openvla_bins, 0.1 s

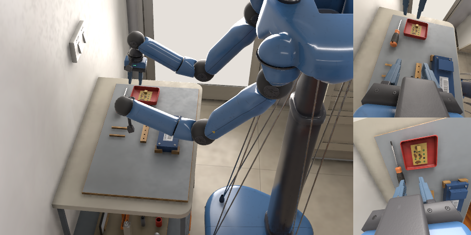R -189 -168 2148, -7 73 68, 99 12 -3, 36. L -183 -33 2003, 7 5 100, 99 7 -7, 56. Base. Camera 1468, 0 -74 -67

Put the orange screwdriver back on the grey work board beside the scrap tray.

done
